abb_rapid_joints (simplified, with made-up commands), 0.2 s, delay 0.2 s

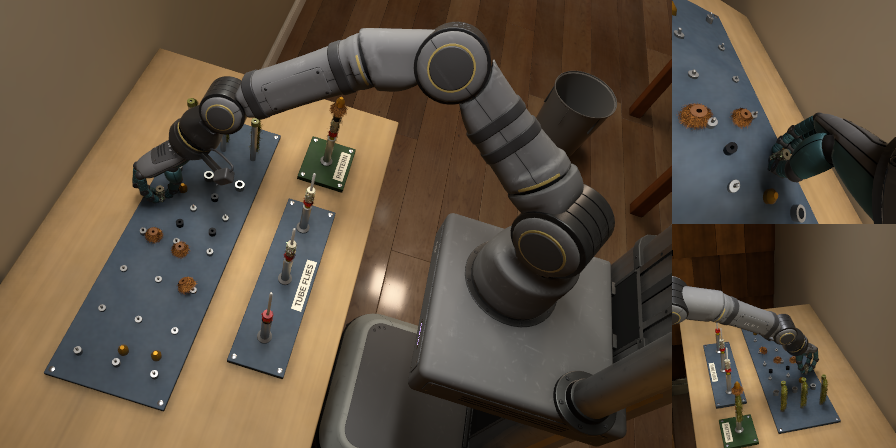R joints 29 55 36 79 -18 22 -25, 633 10 19, 0 -1 -100, 90 43 0, 8, tips 12 28 104, 20 49 105, 5 49 105. Torso joints 508. Base. Camera 345 479 802, 0 -55 -84, -95 -25 16
MoveAbsJ [29.4,54.6,36.3,79.3,-17.6,21.9,-25.2], v10, fine, tool0;
g_MoveTo 8.0;
Set_thumb [12.4,28.3,104.5];
Set_index [20.2,48.5,105.2];
Set_middle [5.0,49.3,104.9];
Set_torso [508.3];
Set_base [0.0,0.0,0.0];

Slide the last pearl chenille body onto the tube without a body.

g_MoveTo 0.0;
Set_thumb [13.4,34.2,102.9];
Set_index [19.4,45.4,104.5];
Set_middle [5.0,46.7,103.8];
Set_base [0.1,-0.1,0.0];
